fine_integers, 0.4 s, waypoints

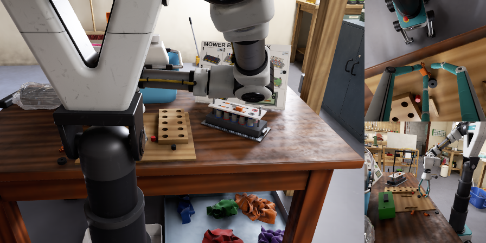R 384 30 30, -1 0 -100, 70 71 -1, 28, tips 0 -18 200, 21 13 199, -15 10 200. Base. Camera -447 -154 596, 88 2 -47, 3 -100 0
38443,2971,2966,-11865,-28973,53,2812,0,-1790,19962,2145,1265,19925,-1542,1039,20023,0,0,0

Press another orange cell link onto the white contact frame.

38416,2976,2678,-11956,-29170,445,1323,0,-1136,19771,2128,1265,19929,-746,116,19720,-1,-1,1
